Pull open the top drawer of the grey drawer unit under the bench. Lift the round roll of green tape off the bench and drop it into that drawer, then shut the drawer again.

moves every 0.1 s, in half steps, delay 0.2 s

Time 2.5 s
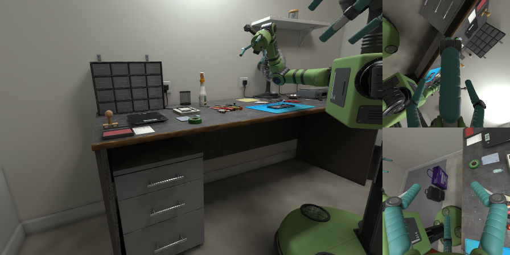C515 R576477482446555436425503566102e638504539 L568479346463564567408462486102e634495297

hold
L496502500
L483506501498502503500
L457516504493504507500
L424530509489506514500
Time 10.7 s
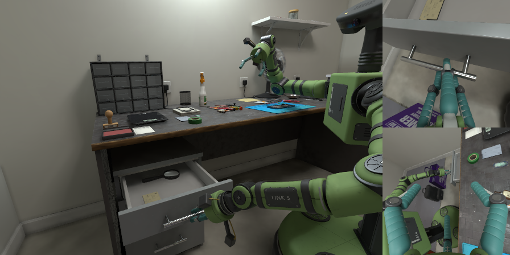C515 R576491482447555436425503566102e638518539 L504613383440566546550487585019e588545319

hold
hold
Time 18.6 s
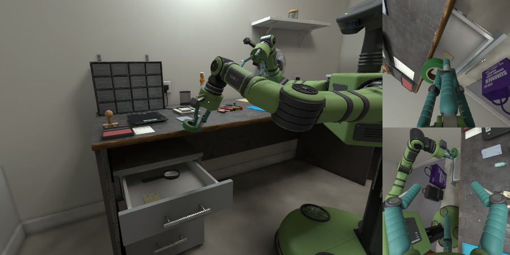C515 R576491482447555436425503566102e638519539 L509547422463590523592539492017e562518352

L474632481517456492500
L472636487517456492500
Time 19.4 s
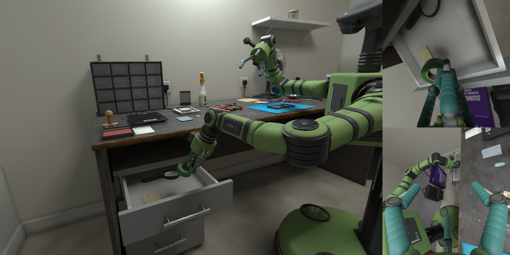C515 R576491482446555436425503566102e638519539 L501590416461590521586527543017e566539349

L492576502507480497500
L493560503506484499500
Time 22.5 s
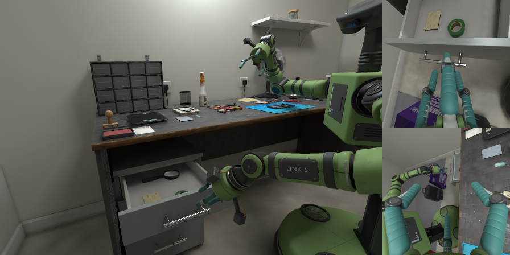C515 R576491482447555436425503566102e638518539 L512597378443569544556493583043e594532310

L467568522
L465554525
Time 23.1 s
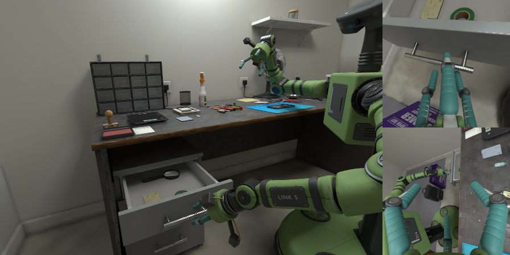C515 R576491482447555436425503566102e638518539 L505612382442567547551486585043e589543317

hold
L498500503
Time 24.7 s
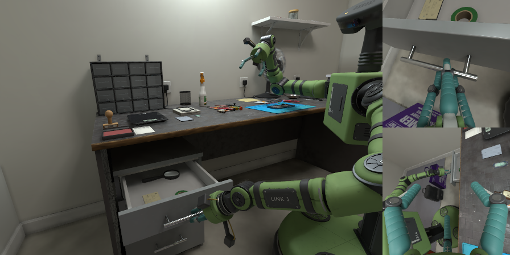C515 R576491482446555436425503566102e638518539 L503613384442567546551486585019e586545320

L455500602
L449500612
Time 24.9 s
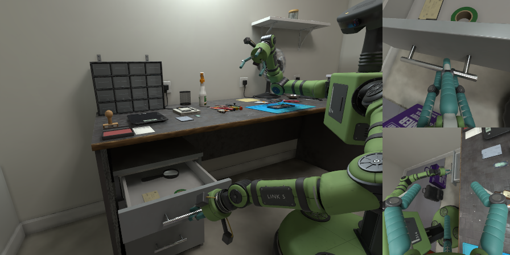C515 R576491482446555436425503566102e638518539 L501613388442567546551486585019e584547324

L445500621
L443500625
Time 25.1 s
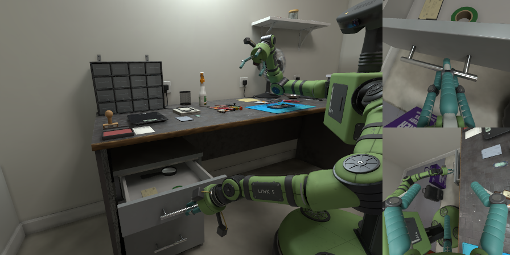C515 R576491482446555436425503566102e638518539 L498613396442567546551486585019e580550331

L443500625
L445500621
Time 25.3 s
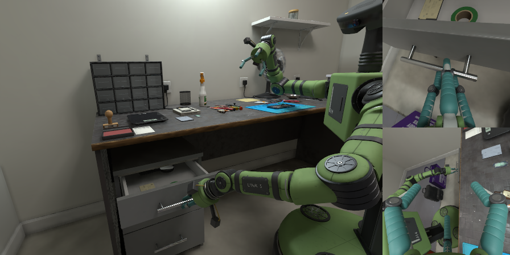C515 R576491482446555436425503566102e638518539 L493613406442567546551486585019e576553339

L449500612
L453500601
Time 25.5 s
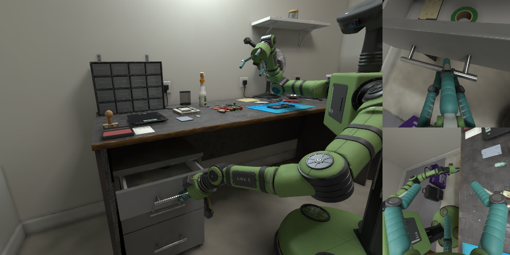C515 R576491482446555436425503566102e638518539 L490613413442567546551486585019e574554344

L461500584
L467500571
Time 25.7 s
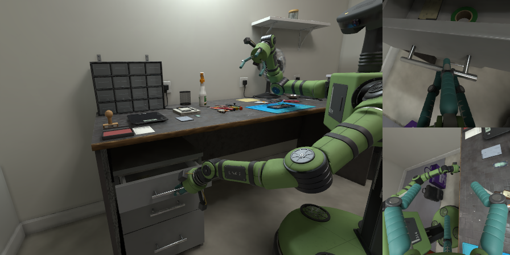C515 R576491482446555436425503566102e638518539 L485613425442567546551486585019e570555359

L474500557
L477500547
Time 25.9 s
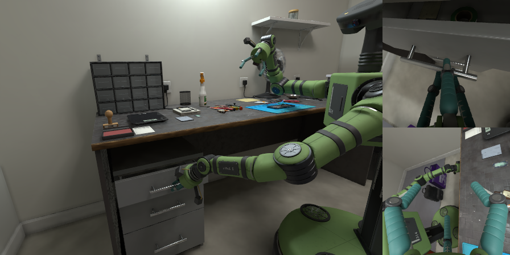C515 R576491482446555436425503566102e638518539 L482613432442567546551486585019e568555367

L480500539
L484500533
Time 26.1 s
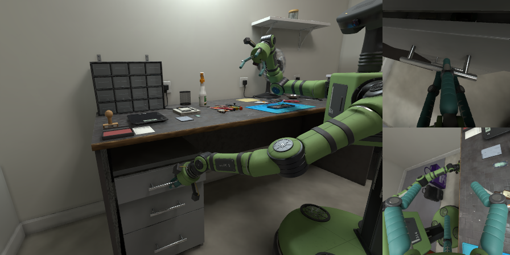C515 R576491482446555436425503566102e638518539 L480613436442567546551486585019e568554373

L490500515
L495500508
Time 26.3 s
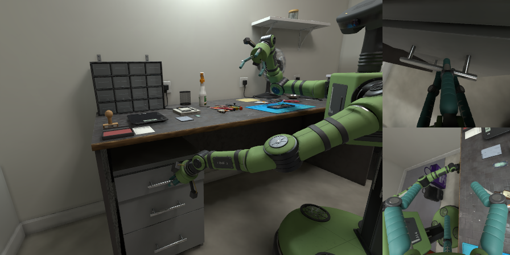C515 R575491482447555436425503566102e638518539 L478613440442567547551485585019e568553378

hold
hold
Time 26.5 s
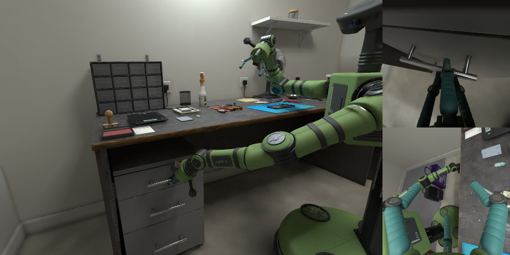C515 R576491482446555436425503566102e638518539 L478613440442567546551486585019e568553379

hold
hold
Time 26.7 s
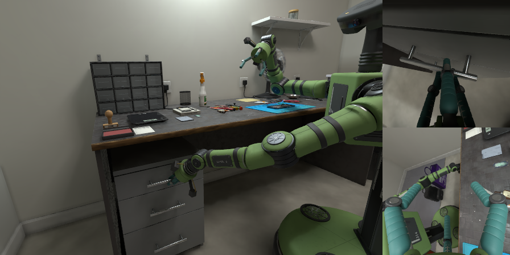C515 R576491482446555436425503566102e638518539 L478613440442567546551486585019e568553379

L495500508502500501524
hold
hold
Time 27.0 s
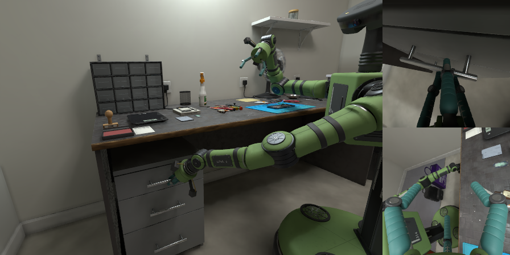C515 R576491482446555436425503566102e638518539 L478613440442567546551486585023e568553380

hold
L507492493
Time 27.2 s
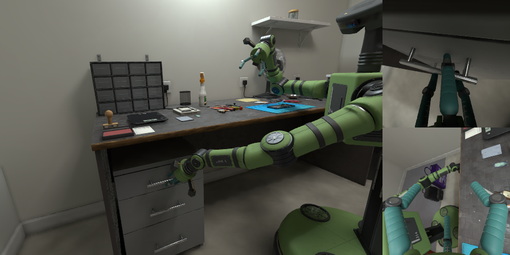C515 R576491482447555436425503566102e638518539 L477613441442567547551486585043e568553381

L522478481e492494429
L540466459
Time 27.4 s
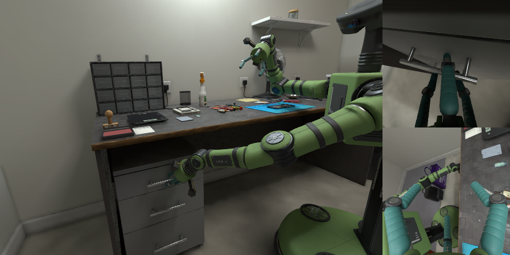C515 R576491482447555436425503566102e638518539 L477613441442567547551486585043e568553381

L558458435
L569454413501500498527
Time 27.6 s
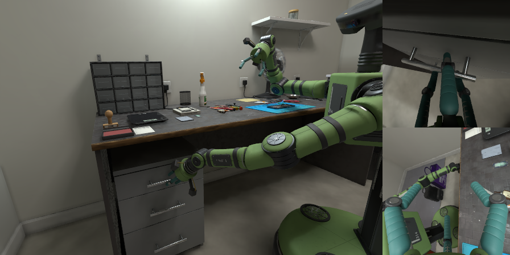C515 R576491482447555436425503566102e638518539 L479610439441566546551486585043e567552373

L575456396
L575460389
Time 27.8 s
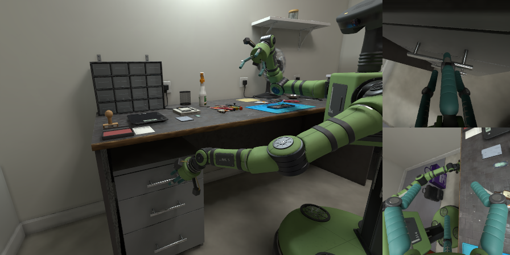C515 R576491482447555436425503566102e638518539 L484607433442567546551486585045e568552361

L568468392
L554478414498502499500
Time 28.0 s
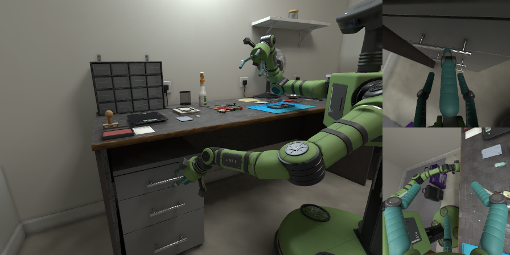C515 R576491482447555436425503566102e638518539 L490603425441566546551485585070e571551348

L532486445
L517494473
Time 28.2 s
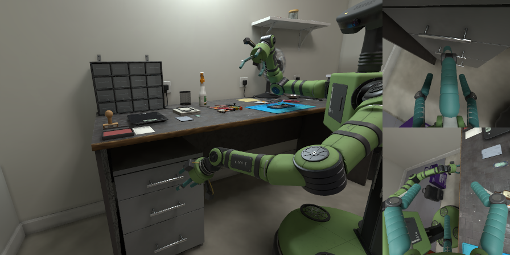C515 R576491482447555436425503566102e638518539 L495601417442567546551486585070e574549339

hold
hold
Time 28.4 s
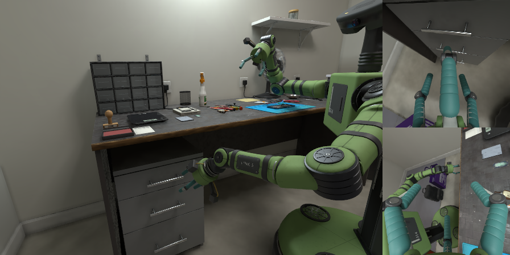C515 R576491482447555436425503566102e638518539 L497600414442567547551486585070e575548336

L501502498
hold
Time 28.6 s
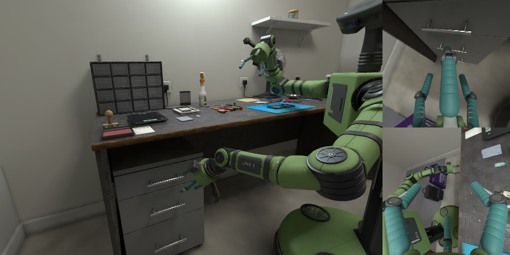C515 R576491482447555436425503566102e638518539 L497600413442567546551486585070e575548335

hold
hold
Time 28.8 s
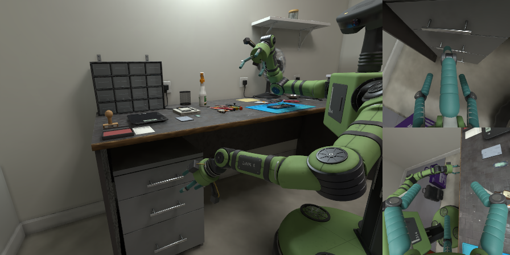C515 R576491482447555436425503566102e638518539 L497601413442567546552486585070e575548335

hold
L500502500
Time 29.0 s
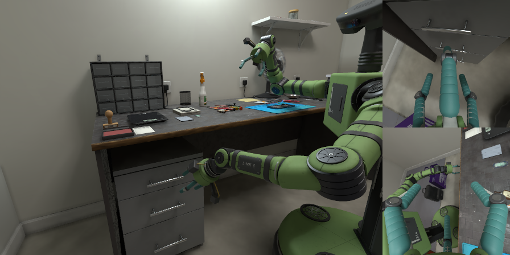C515 R576491482447555436425503566102e638518539 L497601413442567546552486585070e575548335

hold
hold
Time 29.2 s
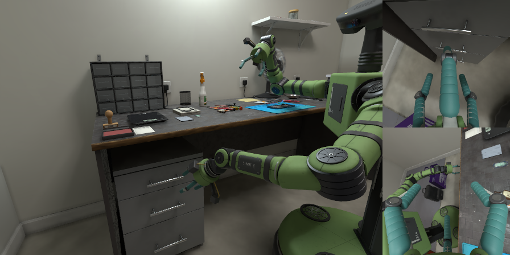C515 R576491482447555436425503566102e638518539 L497601413442567546552486585070e575548335

hold
hold
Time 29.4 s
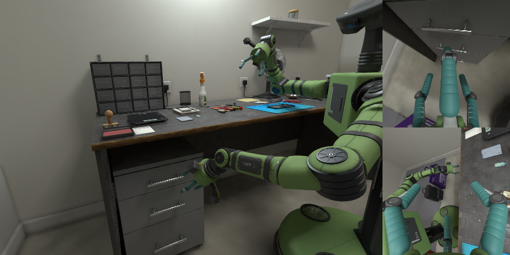C515 R576491482447555436425503566102e638518539 L497601413442567546552486585070e575548335

done
